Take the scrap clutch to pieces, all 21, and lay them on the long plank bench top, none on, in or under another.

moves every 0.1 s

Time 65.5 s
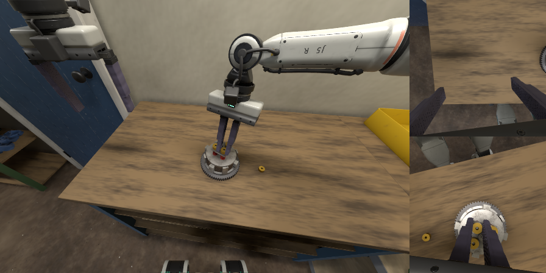C546 R512586319492598482409500541018e583511295 L430554330500600500600500500128e387492268 E500546

R505501499500440500500e480507509
R505501500500440500500e482503506
R505501500500440500500
R504501501500440500500
R504501502500441500500
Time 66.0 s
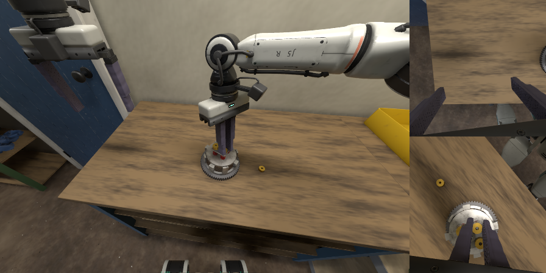C546 R514586319512598485424500435018e574513298 L430553330500600500600500500128e388492268 E500546

R503501503500441500500
R503501504500441499500
R502501504500440499500e502498499
R501501504500440499500
R500501504500441500500
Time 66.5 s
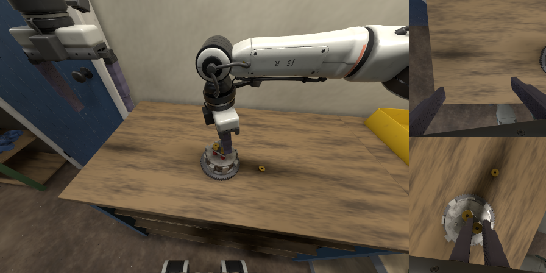C546 R515586321519598506526500403018e575514299 L430553330500600500600500500128e388492268 E500546

R499501504500441500500
R498501504500441500500
R497501503500441499500
R497501502500441499500e521506494
R496501501500441500500
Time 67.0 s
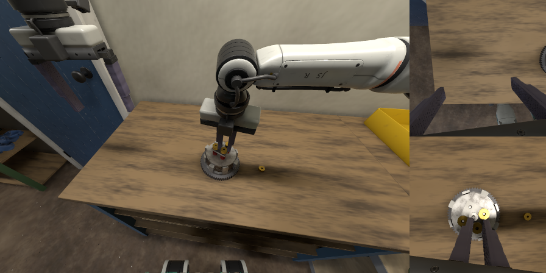C546 R513586323503598520598501481018e585517296 L430553330500600500600500500128e388492268 E500546

R496501500500441500500
R496501499500441499500
R497502498500441499500
R497502498500445500500e512510496
R499502499500466500500
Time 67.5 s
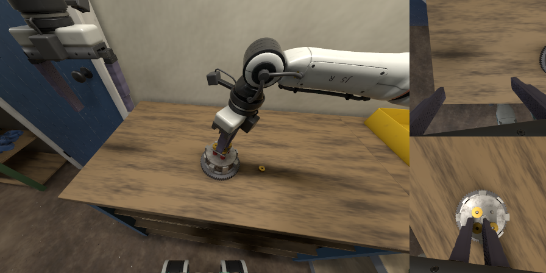C546 R511586322484598512562500579018e594523293 L430553330500600500600500500128e388492268 E500546

R500502500500488500500
hold
hold
R500501500500501500510
R500500501500505500508
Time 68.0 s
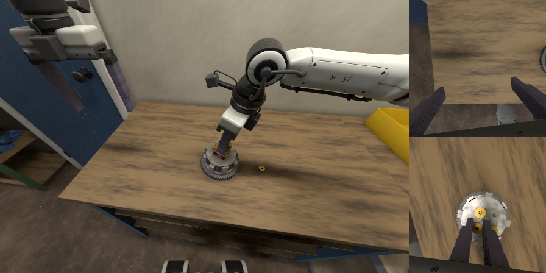C546 R511586322483598511554500584018e595524293 L430553330500600500600500500128e388492268 E500546

R501499502500525499500
R503499503500547499500
R504499503500558500500
R504499502500559500500e483486505
R505499501500559500500e480484505
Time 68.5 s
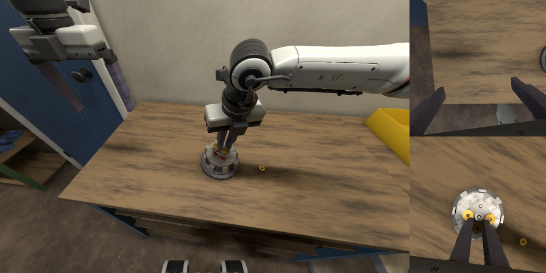C546 R513586323498598520600500509018e589519295 L430553330500600500600500500128e388492268 E500546

R505499500500560500500
R504500499500560500500
R504501498500559500500
R503500497500559500500
R502500496500560501500
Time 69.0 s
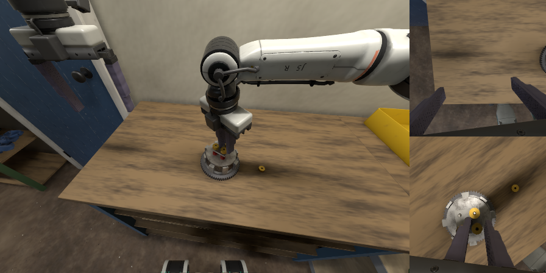C546 R515585322517598510551500414026e577515298 L430553330500600500600500500128e388492268 E500546

R502500495500559500500e488496502
R501500495500559500500e490496501
R499500496501559500500e494496500
R499501496500559500500
R498500496500559500500
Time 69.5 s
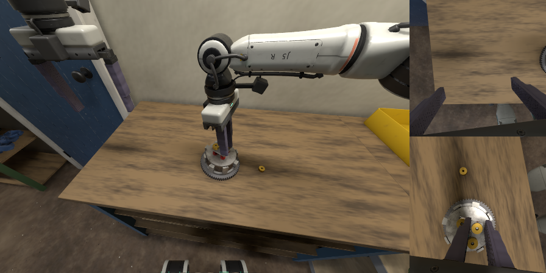C546 R515586320516598489445500417026e573513299 L430553330500600500600500500128e388492268 E500546

R497500496500559500500
R497500497500559500500
R496500499500559500500
R496500500500559500500
R495500500500559500500e518490491
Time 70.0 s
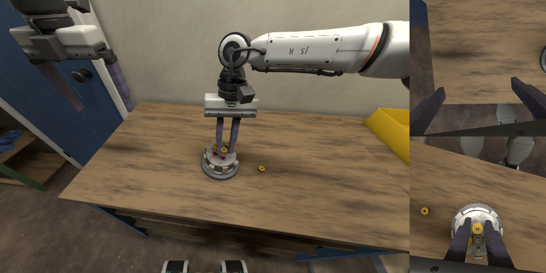C546 R513586319497598480401500513026e579513297 L430553330500600500600500500128e387492268 E500546

R495500501500559500500
R496500502500559499500
R497500503500559500500
R498500503500559500500
R499500504500559500500
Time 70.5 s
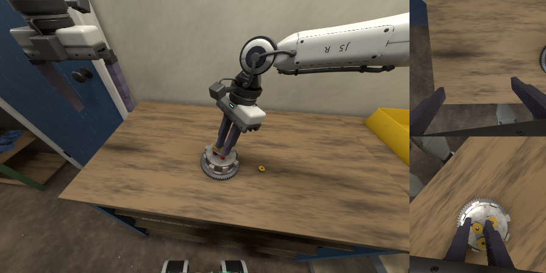C546 R511586320481598494468500595026e588505290 L430554330500600500600500500128e387492268 E500546

R499501504499555500474e501477487
R499501502499535500500e498484492
R500500501500508500500
R500500499500477500500
R501500497500453500500
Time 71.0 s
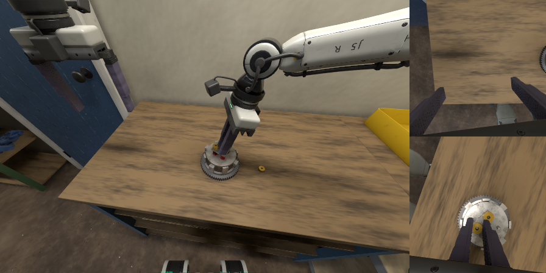C546 R511586321480598497485500599018e589501288 L430553330500600500600500500128e387492268 E500546

R501500496500443500500
R502500496500441500500
R503500496500440500500
R504500497500440500500
R504500498500441500500e481507509
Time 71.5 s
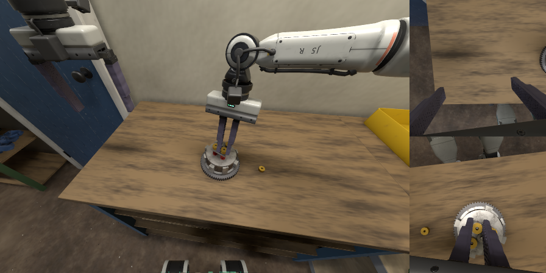C546 R512586319494598481404500529018e583511295 L430553330500600500600500500128e388492268 E500546

R504500499500441500500e481505508
R505500500500441500500e483505507
R505500501500441500500e486504505
R504500502500441500500e489503503
R504500502500441500500e492501502
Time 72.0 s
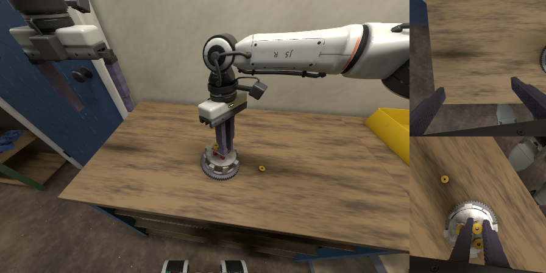C546 R514586319514598487432500427018e574513299 L430553330500600500600500500128e388492268 E500546

R503500503500441500500
R503500504499440500500
R502500504499440500500
R501500504500441500500
R500500504500442500500e511500497
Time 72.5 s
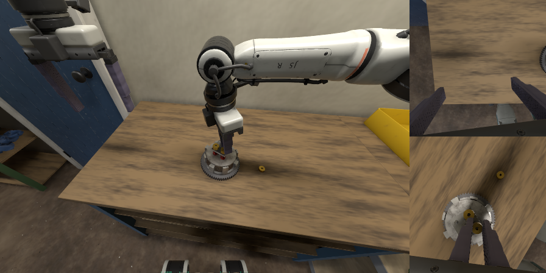C546 R515586322518598508537501407018e575515299 L430553330500600500600500500128e388492268 E500546

R499500504500441499500e514499496
R498500504500441499500
R497500503500441500500
R497500502500441500500
R496500501500441500500
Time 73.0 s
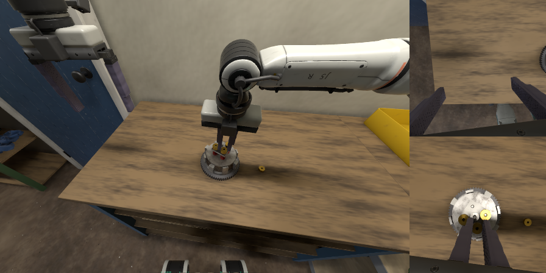C546 R513586323501598520600500492018e585517296 L430553330500600500600500500128e388492268 E500546

R496500500500441500500
R496501499500441500500e519508493
R497501498500441500500e515508494
R497501498500445500500
R499501498500465500500
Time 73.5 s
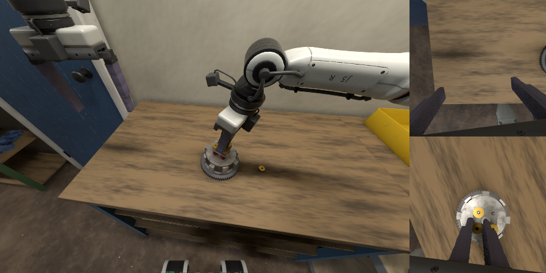C546 R511586322483598511557501582018e594523293 L430553330500600500600500500128e387492268 E500546

hold
R500501500
hold
R500500500500500500510
R500500500500500500508
R500499501500505500500
R502499502499525499500
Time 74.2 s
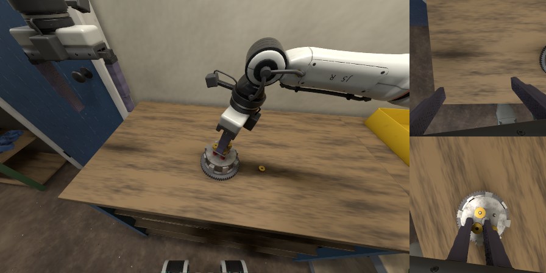C546 R511586322483598511555501583026e594524293 L430553330500600500600500500128e388492268 E500546

R503500502499547498500
R503500501499557498500
R503500501498559499500
R504501500498560500500e482488505
R504500499498560501500e483488504
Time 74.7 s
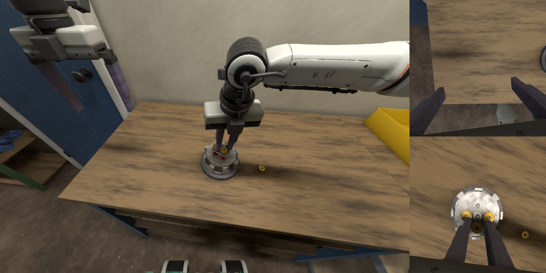C546 R513586323501599516600500497026e586518296 L430553330500600500600500500128e388492268 E500546

R503500498498559501500e484492504
R503500498498559501500
R502500497498559501500
R501500497499559502500
R500500497500559502500e494495500
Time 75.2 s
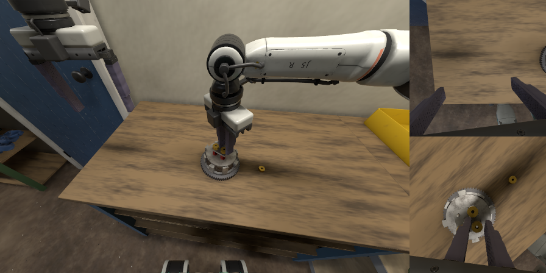C546 R514586321511599505541500409026e579515298 L430554330500600500600500500128e388492268 E500546

R499500497500559502500
R499500498500559502500
R499501498501559502500
R499501498501560502500e505494497
R498500499501560502500
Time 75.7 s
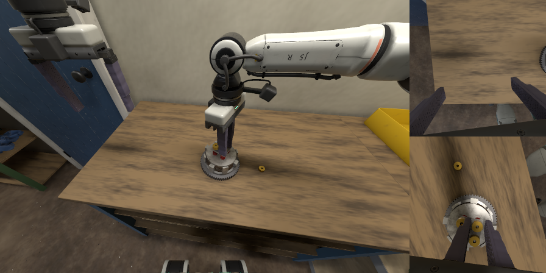C546 R514586320507600494436500423026e579513297 L430553330500600500600500500128e388492268 E500546

R498500500502559501500
R498500500502559501500
R499500500502559500500e506488493
R499500501502559500500
R499500501502559499500
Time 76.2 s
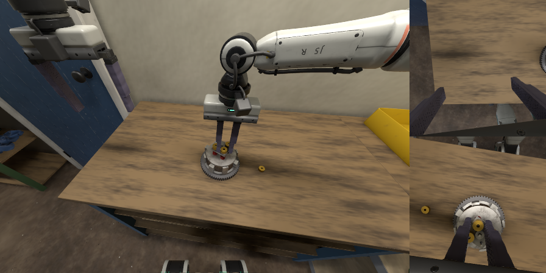C546 R513586320498600495403500524026e582507294 L430553330500600500600500500128e388492268 E500546

R500500501502559499500
R500500501502559498500
R500500501501559498500e493483494
R500501500500559498500
R500500500500555498474
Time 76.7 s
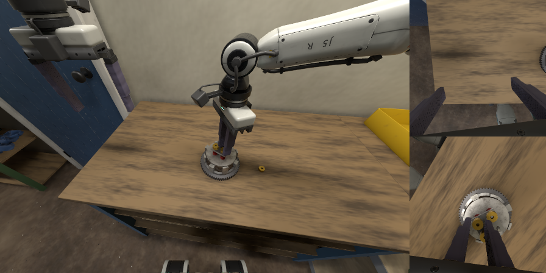C546 R513586321499600499479500598026e580499291 L430553330500600500600500500128e388492268 E500546

R500500501500535499500
R500500501500508500500
R501500500500477500500
R501500500500453500500
R501500500500443500500
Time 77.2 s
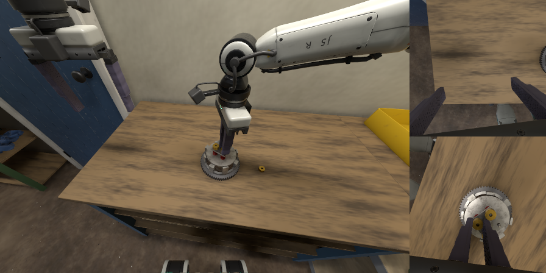C546 R513586321500600500474500597019e579500291 L430553330500600500600500500128e388492268 E500546

R501500500500441500500
R501500500500440500500e504510504
R500500500500441500500
R500500500501441500500
R500500500500440500500
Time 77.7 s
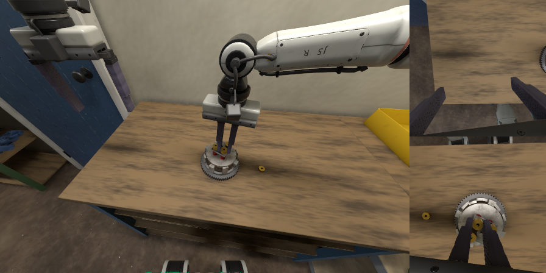C546 R513586321500600500402500519019e582507294 L430554330500600500600500500128e387492268 E500546

R500500500500440500500
R500500500500441501500
R500500500500441501500e503508502
R500501500500441500500
R500501500500441500500
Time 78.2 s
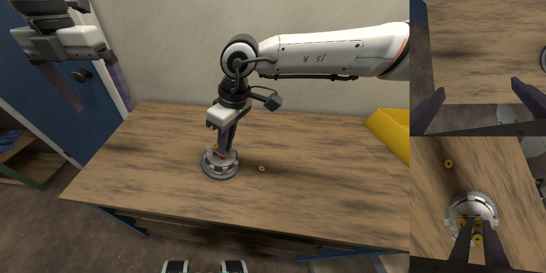C546 R513586321500600500440500420019e583512295 L430554330500600500600500500128e387492268 E500546

R500501500500441500500
R498501501500440501500
R498501500500440500500e500508502
R498501500500441500500
R498501499499441500500
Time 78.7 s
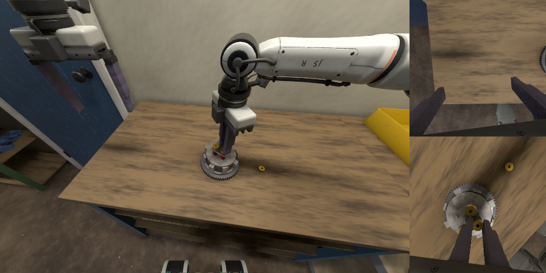C546 R513586321500600500546500411018e584517297 L430554330500600500600500500128e387492268 E500546

R498501499499440501500e501506501
R499501498499440501500
R499501498500441500500
R499501498500441500500
R500501498499440500500
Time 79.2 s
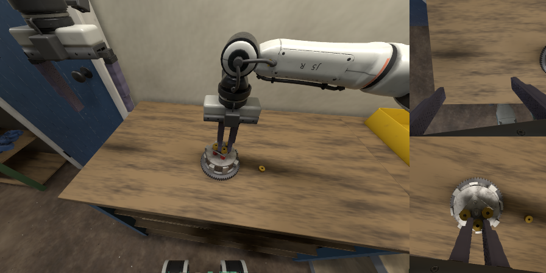C546 R513586321500600501600500503018e584521297 L430553330500600500600500500128e388492268 E500546

R500501498499440500500
R501501498500440499500e499503501
R501501498500445499500
R502501498499466499500
R502501499499488499500
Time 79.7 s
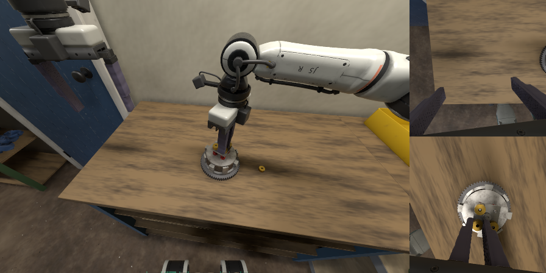C546 R512586321499600500555500584018e584524298 L430553330500600500600500500128e388492268 E500546

hold
hold
R502501499500500499510
R503501499500504499508
R503501499499525499500
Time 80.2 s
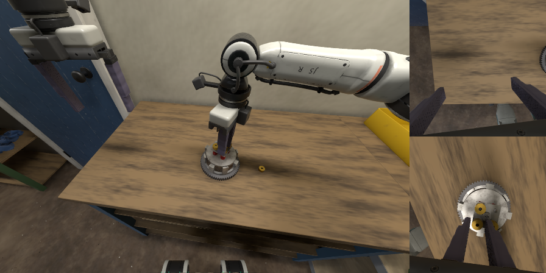C546 R513586321500600500559500581028e584524298 L430553330500600500600500500128e388492268 E500546

R501500499499548500500
R499500500500558500500
R499500500500559500500e501491498
R500500500500559500500
R500500500500559500500
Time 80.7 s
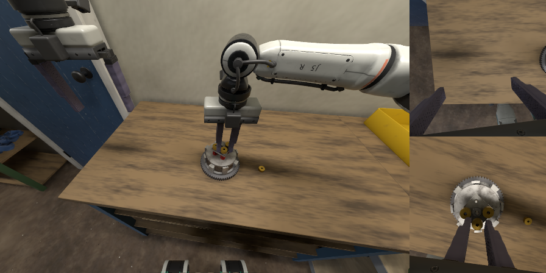C546 R513586321500600500599500486026e584521297 L430553330500600500600500500128e388492268 E500546

R500500500500559500500
R500500500500559500500
R500500500500560500500e499490498
R500499500500560500500
R499499500500559500500
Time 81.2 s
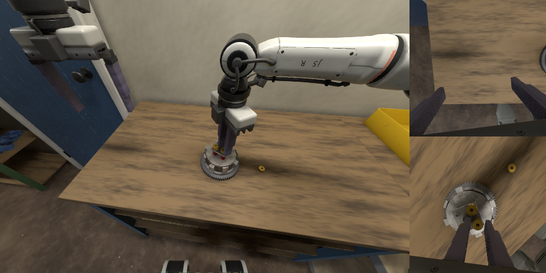C546 R513586321500600500531500405026e584517297 L430554330500600500600500500128e388492268 E500546

R500500500500559500500
R500500500500559501500e500491497
R500500499500559501500
R500500499500559500500
R500500500500560500500
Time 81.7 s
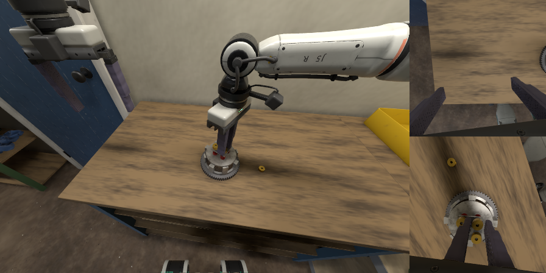C546 R513586321500600500428500431026e584512295 L430553330500600500600500500128e387492268 E500546

R500500501500560500500e497488497
R500500500500559500500
R500500500500559500500
R500500500500559500500
R500500500500559500500
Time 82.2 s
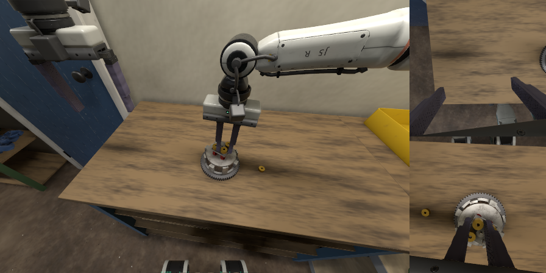C546 R513586321500600500406500535026e582507294 L430554330500600500600500500128e387492268 E500546

R500500500500559500500e495486495
R500500500500559500500
R500500500500555500474
R500500500499535500500
R500500500499508500500
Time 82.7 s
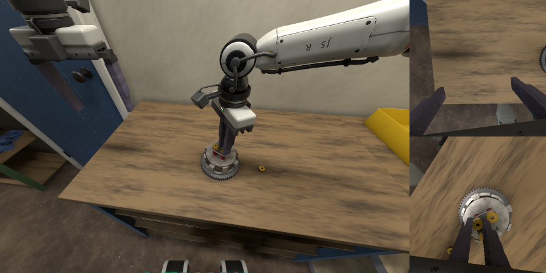C546 R513586321500600500465500594019e580501292 L430553330500600500600500500128e388492268 E500546

R500500500500477500500
R500500500500453500500
R500500500500442500500
R500500500500441500500e504509503
R500500500500441500500
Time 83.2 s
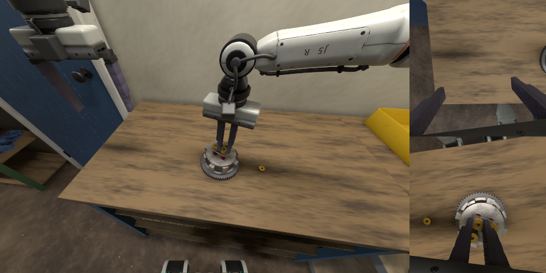C546 R513586321500600500405500530019e581506293 L430553330500600500600500500128e388492268 E500546

R500500500500441500500
R500500500500440500500
R500500500500440500500
R500500500500441501500
R500500500500441500500e503508502
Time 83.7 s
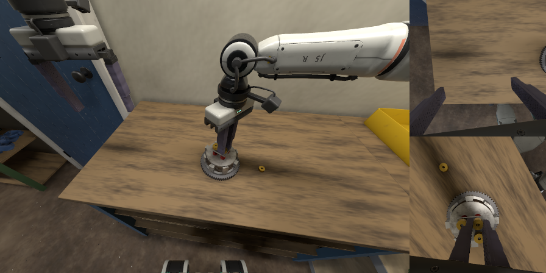C546 R513586321500600500432500427019e583512295 L430553330500600500600500500128e388492268 E500546

R501500500500441500500
R501500500500441500500
R501500500500441500500
R501500500500440500500e501506501
R501500500500440500500
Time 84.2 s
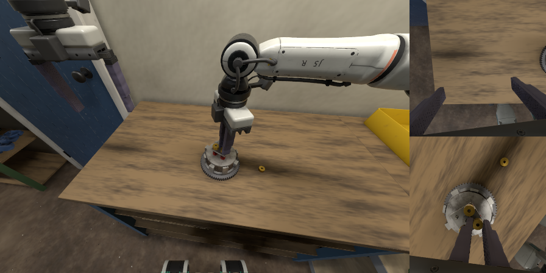C546 R513586321499600500536500407019e584517296 L430554330500600500600500500128e388492268 E500546

R501500500500441500500
R501500500500441500500
R501500500500441500500
R501500500500441500500e500504501
R501500500501441500500
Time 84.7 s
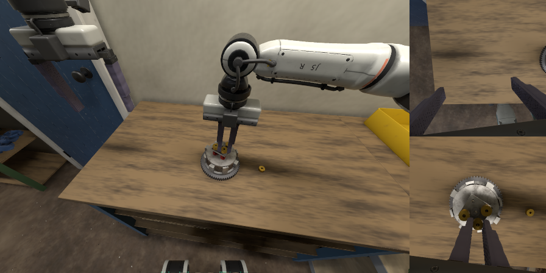C546 R513586321500600500600500492019e584521297 L430553330500600500600500500128e388492268 E500546

R500499500501440500500
R501499500500440500500
R501498500500441499500
R501497500500445500500e498502501
R500498500500465500500
